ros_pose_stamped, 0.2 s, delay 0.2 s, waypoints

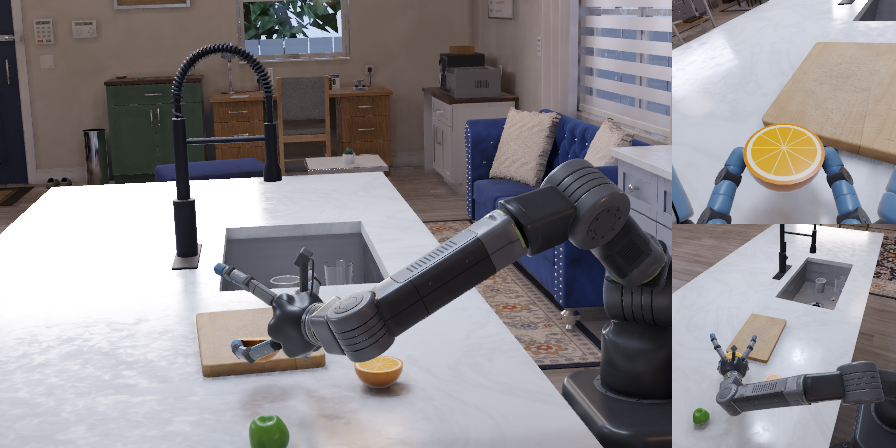R 654 90 109, 52 -83 -19, -57 -18 -80, 147, tips 0 -110 131, 104 0 134, 3 53 147, -53 -3 147. Camera 648 1621 576, -7 -98 -21, -100 8 -4
pose: {position: {x: 0.6541, y: 0.0896, z: 0.1091}, orientation: {x: 0.428, y: -0.641, z: 0.637, w: 0.017}}
gripper: {position: 0.1468}
thumb: {thumb_x: 0.0000, thumb_y: -0.1095, thumb_z: 0.1312}
index: {index_x: 0.1045, index_y: 0.0000, index_z: 0.1343}
middle: {middle_x: 0.0028, middle_y: 0.0533, middle_z: 0.1469}
ring: {ring_x: -0.0532, ring_y: -0.0027, ring_z: 0.1469}

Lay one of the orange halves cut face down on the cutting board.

pose: {position: {x: 0.6536, y: 0.0379, z: 0.1203}, orientation: {x: 0.382, y: -0.761, z: 0.524, w: -0.018}}
gripper: {position: 0.1317}
index: {index_x: 0.1046, index_y: 0.0000, index_z: 0.1341}
middle: {middle_x: -0.0063, middle_y: 0.0391, middle_z: 0.1450}
ring: {ring_x: -0.0391, ring_y: 0.0063, ring_z: 0.1450}
